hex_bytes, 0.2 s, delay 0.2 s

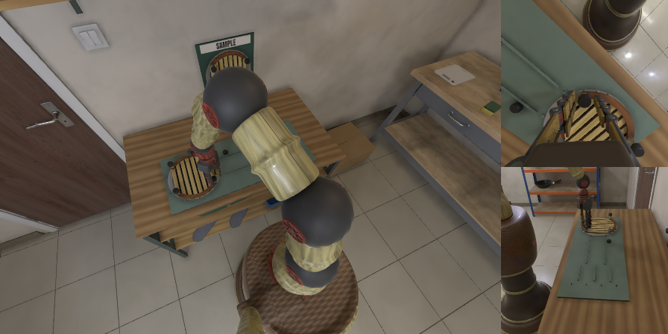R -174 867 454, -1 100 1, -37 0 -93, 40. Camera 938, 0 86 51, 100 0 0

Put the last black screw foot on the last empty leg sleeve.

7F17BF73B7FE807755B31
